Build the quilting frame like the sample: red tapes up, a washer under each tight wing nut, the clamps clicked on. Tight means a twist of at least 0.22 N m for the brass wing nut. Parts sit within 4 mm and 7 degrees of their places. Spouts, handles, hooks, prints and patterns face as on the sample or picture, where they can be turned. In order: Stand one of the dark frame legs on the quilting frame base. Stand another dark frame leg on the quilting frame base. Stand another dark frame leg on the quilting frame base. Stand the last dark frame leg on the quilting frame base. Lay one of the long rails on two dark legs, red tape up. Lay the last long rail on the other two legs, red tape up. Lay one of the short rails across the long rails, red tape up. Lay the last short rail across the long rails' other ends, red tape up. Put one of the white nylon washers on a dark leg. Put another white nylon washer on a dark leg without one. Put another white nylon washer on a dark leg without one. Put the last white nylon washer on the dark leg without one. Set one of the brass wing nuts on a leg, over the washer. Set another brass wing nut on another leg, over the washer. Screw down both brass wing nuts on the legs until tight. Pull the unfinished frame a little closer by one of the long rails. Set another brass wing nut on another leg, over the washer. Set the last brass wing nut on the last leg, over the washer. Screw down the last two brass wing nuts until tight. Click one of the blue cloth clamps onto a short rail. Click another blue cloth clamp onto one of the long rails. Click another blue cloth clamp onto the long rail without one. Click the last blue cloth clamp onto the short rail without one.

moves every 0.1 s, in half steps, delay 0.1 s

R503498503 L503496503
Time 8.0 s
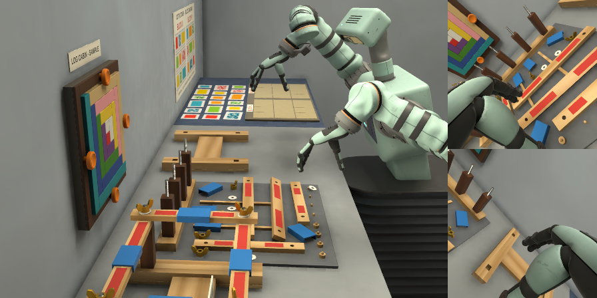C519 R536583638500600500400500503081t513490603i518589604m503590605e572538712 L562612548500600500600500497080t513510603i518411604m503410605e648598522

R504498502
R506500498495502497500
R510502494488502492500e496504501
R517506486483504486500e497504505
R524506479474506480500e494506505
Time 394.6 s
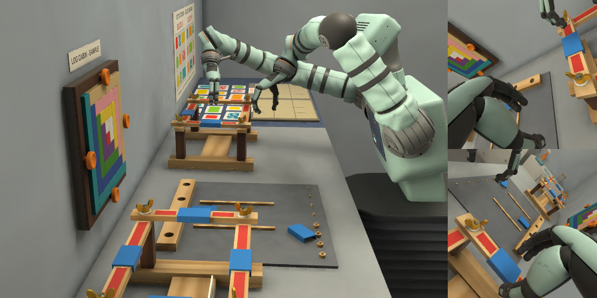C519 R494596652499600500501500400046t513510605i518568605m503569605e555579693 L533596623499600500588500548045t512490604i518432605m503432605e572532564

B492562501
B492565501
B492567500
B492567500
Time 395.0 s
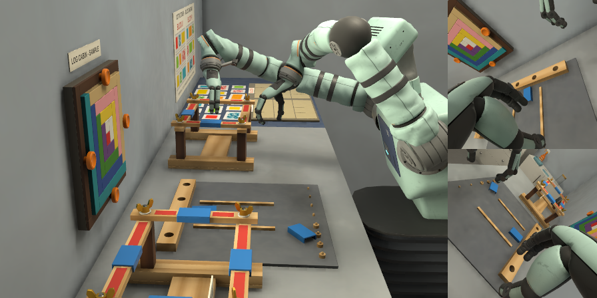C519 R495596622499600500501500400046t513510605i518568605m503569605e557579664 L535596594499600500588500548045t512490604i518432605m503432605e574532535

L503498500 B492567501
B492565501
B492563500
B493560500
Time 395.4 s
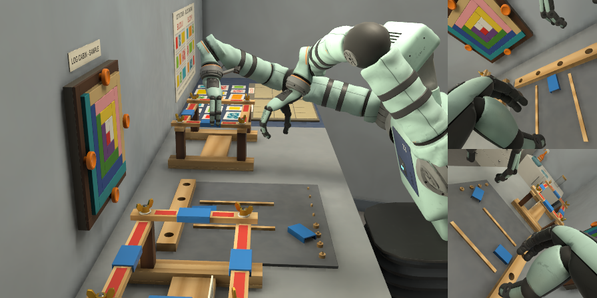C519 R496596592500600500502500400046t513510605i518568605m503569605e558580634 L536596564500600500588500548045t512490604i518432605m503432605e575532505

B493555500
B494549500
B495543500
R504498505 B496536501
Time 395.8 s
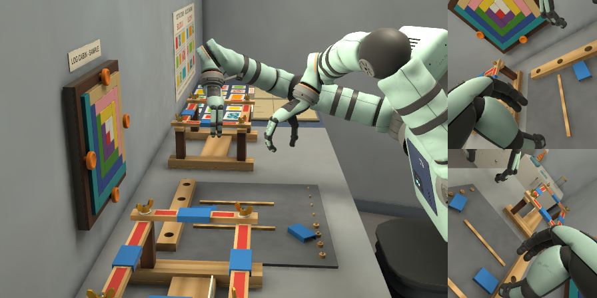C519 R497596569499600501502501400046t513510605i518568605m503569605e559580612 L537596541499600501588500548045t512490604i518432605m503432605e576532483

B496528501
B497521500
B499512500
hold
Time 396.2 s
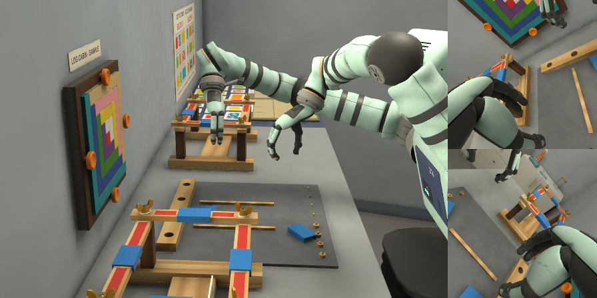C519 R498596559499600501502501400046t513510605i518568605m503569605e559580602 L538596531499600501588500548045t512490604i518432605m503432605e577532473

hold
hold
hold
hold
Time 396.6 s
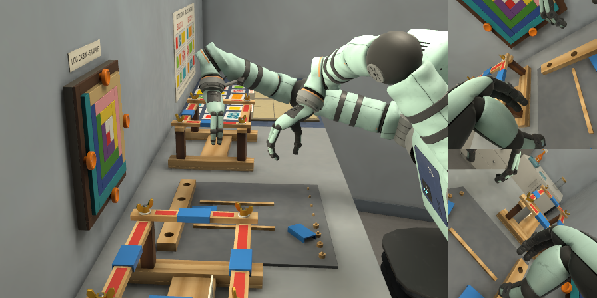C519 R498596560500600500502500400046t513510605i518568605m503569605e559580602 L537596532499600500588500548045t512490604i518432605m503432605e577532473

hold
hold
hold
R493520501t500499500i500502500m500501500 L516520500t500501500i500499500m500499500
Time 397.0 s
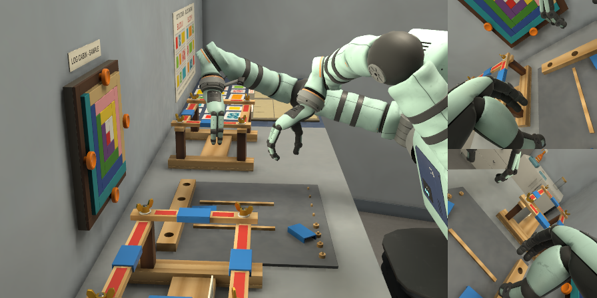C519 R498596560499600500502500400046t513510605i518568605m503569605e559580602 L537596532499600500588500548045t512490604i518432605m503432605e577532473

R483546502e486534478 L530544498
R476566503 L537562497
R473580502 L540576497i500499500
R479586503500500500500 L536586498
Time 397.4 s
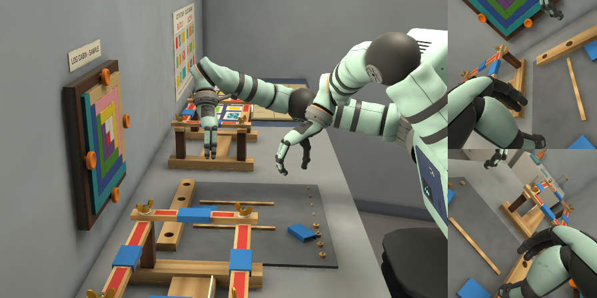C519 R492611561500600500502500400048t513509605i518570605m503569605e557588598 L545610531499600500588501548047t512490604i518431605m503431605e576534476

R484586503 L528586499
R491582502 L520582499e471538533
R497572500 L514574498499498498500e470540529
R502556499 L507558496
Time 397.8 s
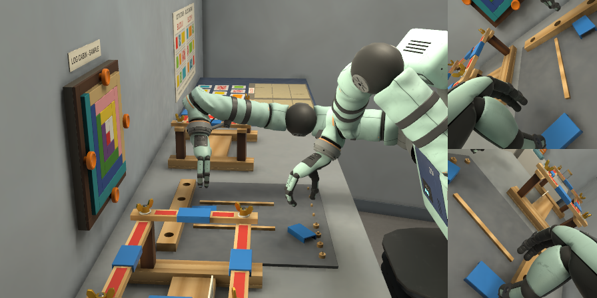C519 R489630561500600500502500400048t513509605i518570605m503570605e556598597 L549629532500600500587501549047t512490604i518431605m503431605e571541484

R504542499 L503542497
R506520498 L504522499
hold
hold
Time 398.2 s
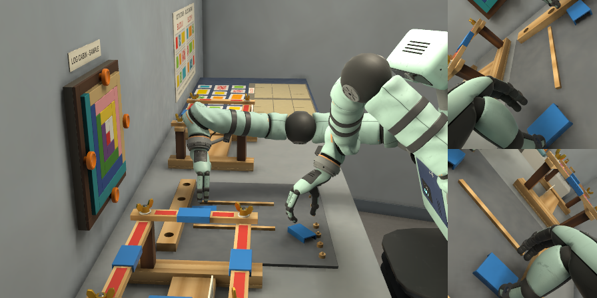C519 R489636561500600500502500400048t513509605i518570605m503570605e556601598 L549636532500600499587500549047t512490604i518431605m503431605e569544487

L500496497
hold
hold
R503496497
